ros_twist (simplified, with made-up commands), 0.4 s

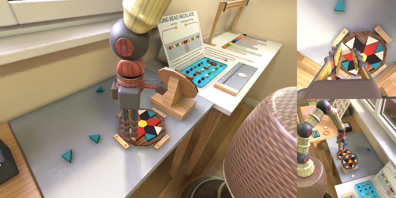R 311 436 817, 1 1 -100, 92 -40 1, 28. Camera 7 527 1202, 69 -33 -64, -39 -92 5

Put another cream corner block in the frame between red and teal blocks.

twist: {linear: {x: -0.059, y: -0.072, z: -0.001}, angular: {x: 0.00, y: 0.00, z: 0.06}}
gripper: {position: 0.026}
